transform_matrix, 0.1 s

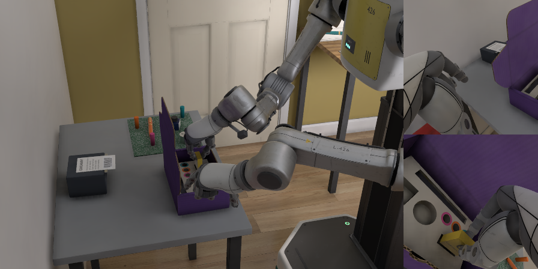R 617 5 78, 1 -32 -95, 100 0 1, 4, tips 16 34 134, 17 60 136, 7 49 68, -11 46 60. L 652 327 184, 3 -42 -91, -89 40 -21, 74, tips 9 10 133, 16 -112 134, 7 -47 80, -11 -43 72. Base. Camera 870 1214 898, -18 -84 -52, -98 22 0
right matrix: 0.005 1.000 0.010 0.617 0.948 -0.002 -0.319 0.005 -0.319 0.011 -0.948 0.078; gripper: 0.004; thumb: 0.016 0.034 0.134; index: 0.017 0.060 0.136; middle: 0.007 0.049 0.068; ring: -0.011 0.046 0.060
left matrix: -0.446 -0.895 0.025 0.652 -0.816 0.396 -0.421 0.327 0.366 -0.208 -0.907 0.184; gripper: 0.074; thumb: 0.009 0.010 0.133; index: 0.016 -0.112 0.134; middle: 0.007 -0.047 0.080; ring: -0.011 -0.043 0.072
base: 0.000 0.000 0.000

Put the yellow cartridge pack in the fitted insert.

right matrix: 0.004 1.000 0.014 0.616 0.947 0.001 -0.320 0.004 -0.320 0.014 -0.947 0.074; gripper: 0.000; thumb: 0.016 0.048 0.130; index: 0.020 0.046 0.131
left gripper: 0.073; index: 0.016 -0.113 0.135; ring: -0.010 -0.042 0.072
